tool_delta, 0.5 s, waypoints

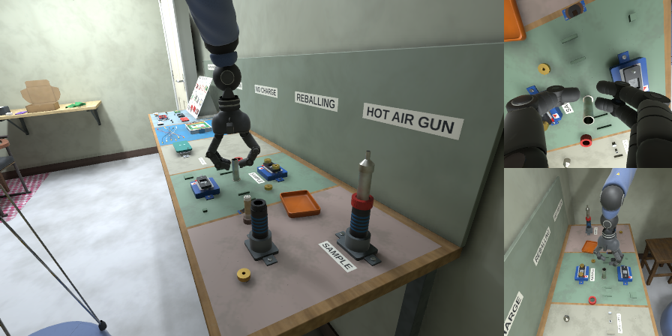R -72 308 738, -1 100 0, -100 -1 1, 24, tips 0 -24 159, 15 22 160, -15 23 160. Base. Camera 383, -2 39 92, 100 6 0

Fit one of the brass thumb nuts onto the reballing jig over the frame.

R515418501501500410501t500500500i500500500m500500500
